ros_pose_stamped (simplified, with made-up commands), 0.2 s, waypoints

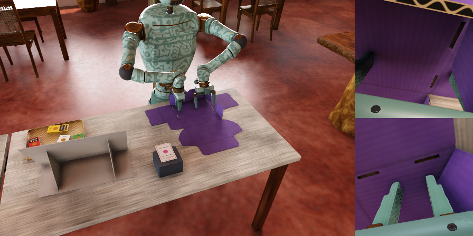R 440 -86 24, 1 1 -100, -100 8 -1, 36. L 470 86 17, 30 -2 -95, 7 100 0, 109. Base. Camera 1662 -607 1020, -71 30 -63, 38 92 1
right_pose: {position: {x: 0.4397, y: -0.0855, z: 0.0240}, orientation: {x: -0.680, y: 0.733, z: 0.002, w: 0.006}}
right_gripper: {position: 0.0357}
left_pose: {position: {x: 0.4702, y: 0.0862, z: 0.0173}, orientation: {x: 0.036, y: 0.987, z: -0.006, w: 0.154}}
left_gripper: {position: 0.1095}
base: {forward: 0.0000, left: 0.0000, turn_left: 0.000}

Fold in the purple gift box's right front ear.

right_pose: {position: {x: 0.4164, y: -0.0669, z: 0.0234}, orientation: {x: -0.680, y: 0.734, z: 0.002, w: 0.006}}
left_pose: {position: {x: 0.4701, y: 0.0861, z: 0.0136}, orientation: {x: 0.035, y: 0.987, z: -0.010, w: 0.158}}
left_gripper: {position: 0.1100}
